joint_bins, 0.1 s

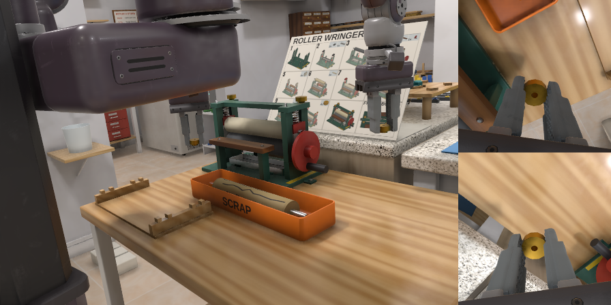R joints 10 40 38 71 1 31 -53, 492 -265 146, 1 0 -100, -67 74 0, 24. L joints -6 28 50 93 -1 9 47, 376 158 117, 0 0 -100, -65 76 0, 24. Torso joints 861. Base. Camera -287 -520 324, 73 63 -26, 63 -77 -10

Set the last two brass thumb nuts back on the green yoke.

123 117 127 135 128 134 93 1 129 122 122 131 130 139 164 0 128 128 128 128
